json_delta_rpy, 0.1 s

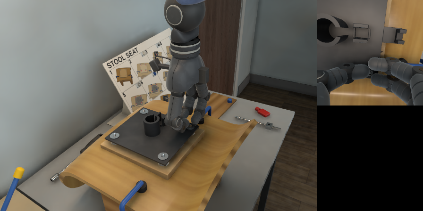R 408 -595 233, -1 0 -100, -77 -64 1, 0, tips 0 -13 159, 15 6 158, -15 12 161. Base. Camera 601 -107 625, -21 -81 -54, -95 29 -7

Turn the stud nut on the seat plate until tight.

{"arm": {"position": {"x": -1.8, "y": -1.4, "z": -0.1}, "rotation": {"roll": -0.1, "pitch": -0.1, "yaw": -10.9}}}
